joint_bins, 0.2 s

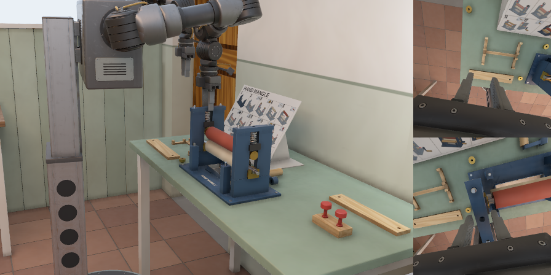R joints 103 1 -107 113 -70 6 13, 407 -15 242, 1 0 -100, 15 -99 0, 36. L joints 122 50 -119 129 -75 14 -11, 417 332 318, 0 0 -100, 6 -100 0, 35. Torso joints 840. Base. Camera -127 -1584 582, 31 91 -27, 95 -31 3

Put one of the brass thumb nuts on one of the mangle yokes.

133 127 132 131 127 133 120 83 128 128 128 129 128 128 128 80 128 128 128 128
